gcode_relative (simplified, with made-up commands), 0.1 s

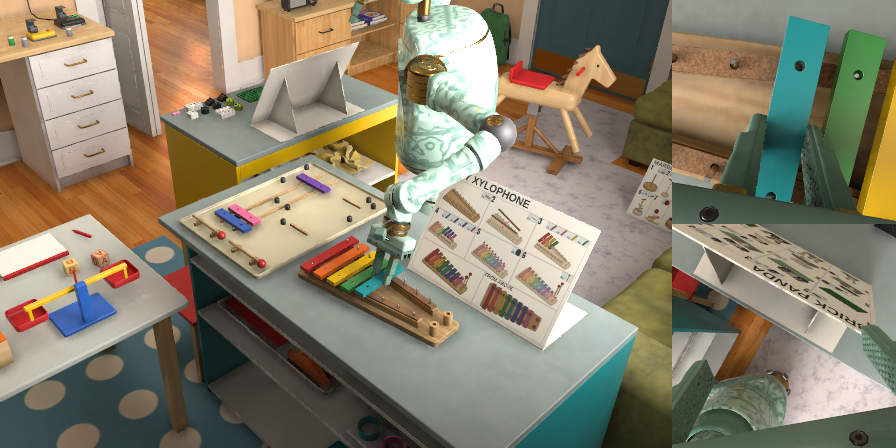R 327 -363 382, 41 -2 -91, -2 -100 1, 110. L 192 732 63, 21 26 -94, 76 -65 -1, 27. Base. Camera 196 2119 1127, 6 -83 -55, -100 -8 0

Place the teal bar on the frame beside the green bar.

T2 G91 G1 X0.8 Y-0.1 Z-3.7 A0.0 B0.0 C0.0 S0.0
